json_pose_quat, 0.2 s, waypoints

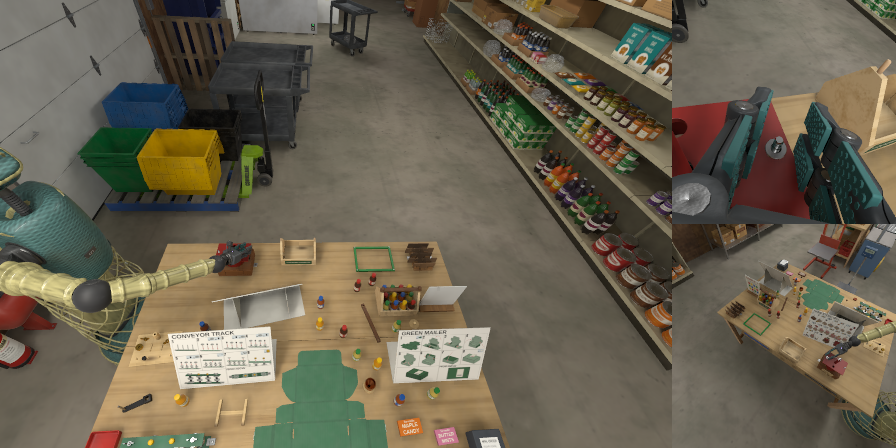R 857 277 168, 23 84 -49, 96 -27 -1, 31. Base. Camera 1469 -595 1518, -9 66 -75, 98 20 6
{"arm": {"position": [0.857, 0.277, 0.168], "rotation": [0.309, -0.688, -0.520, -0.400], "gripper": 0.031}, "base": [0.000, 0.000, 0.000]}

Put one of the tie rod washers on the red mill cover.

{"arm": {"position": [0.856, 0.278, 0.168], "rotation": [0.309, -0.688, -0.520, -0.401], "gripper": 0.033}}
